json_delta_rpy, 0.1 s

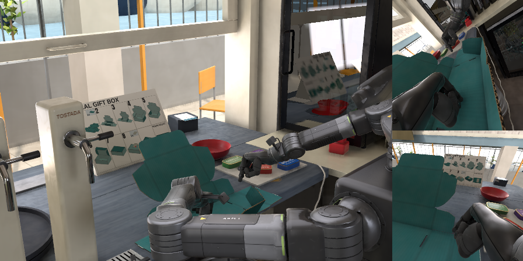R 621 -197 56, 19 55 -82, 98 -8 17, 0, tips 21 44 80, 18 45 124, 6 43 74, -10 40 66, -23 39 60. L 541 48 14, 10 -17 -98, -46 87 -19, 0, tips 21 -44 80, 18 -46 124, 6 -43 75, -10 -40 66, -22 -39 60. Base. Camera -378 930 729, 70 -64 -31, -68 -73 -2

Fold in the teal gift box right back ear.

{"right": {"position": {"x": 10.1, "y": -4.1, "z": -2.0}, "rotation": {"roll": 1.0, "pitch": -0.2, "yaw": -0.2}}, "left": {"position": {"x": 0.0, "y": 0.3, "z": 0.0}}}
